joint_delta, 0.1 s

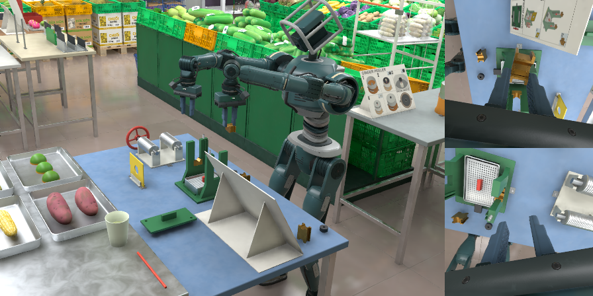R joints 104 5 -97 38 -77 97 2, 614 -90 1163, 1 1 -100, 51 -86 0, 31. L joints 109 25 -96 59 -76 101 117, 579 192 1203, 1 0 -100, 99 -12 1, 24. Torso joints 480. Base. Camera 1505 1682 1861, -47 -78 -40, -86 51 3

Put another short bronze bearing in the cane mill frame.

R500500500499500500500500 L500499500499500501500476 B507478512
